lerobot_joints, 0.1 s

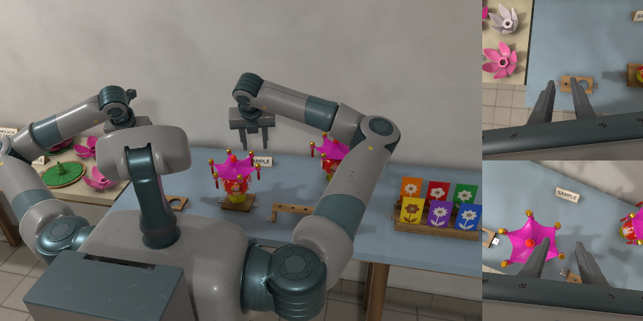R joints 98 21 -75 104 -102 97 67, 644 -21 234, 41 9 -91, 23 -97 1, 50. L joints 95 59 -69 125 -98 102 72, 567 331 220, 41 7 -91, 18 -98 0, 30. Torso joints 574. Base. Camera -435 -322 928, 79 26 -56, 26 -96 -8
{"right_j1.pos": 98.1, "right_j2.pos": 21.3, "right_j3.pos": -75.0, "right_j4.pos": 104.1, "right_j5.pos": -102.0, "right_j6.pos": 96.7, "right_j7.pos": 67.1, "right_grip.pos": 39, "left_j1.pos": 94.6, "left_j2.pos": 59.5, "left_j3.pos": -69.0, "left_j4.pos": 125.1, "left_j5.pos": -98.3, "left_j6.pos": 102.4, "left_j7.pos": 72.4, "left_grip.pos": 23, "t1.pos": 573.6, "forward.pos": 0.0, "left.pos": 0.0, "turn_left.pos": 0.0}

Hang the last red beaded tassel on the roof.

{"right_j1.pos": 98.7, "right_j2.pos": 28.2, "right_j3.pos": -72.6, "right_j4.pos": 115.8, "right_j5.pos": -97.7, "right_j6.pos": 99.4, "right_j7.pos": 72.0, "right_grip.pos": 39, "left_j1.pos": 94.6, "left_j2.pos": 59.4, "left_j3.pos": -69.0, "left_j4.pos": 125.0, "left_j5.pos": -98.4, "left_j6.pos": 102.4, "left_j7.pos": 72.4, "left_grip.pos": 23, "t1.pos": 573.5, "forward.pos": 0.0, "left.pos": 0.1, "turn_left.pos": 0.0}
